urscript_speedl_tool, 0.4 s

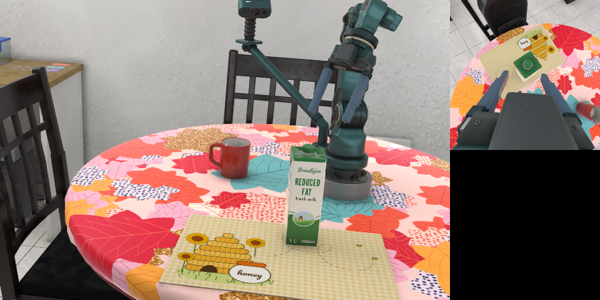R 229 308 1134, -36 85 -39, -74 0 67, 70. Camera 586, 2 33 94, 100 -5 0

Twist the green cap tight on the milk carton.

halt
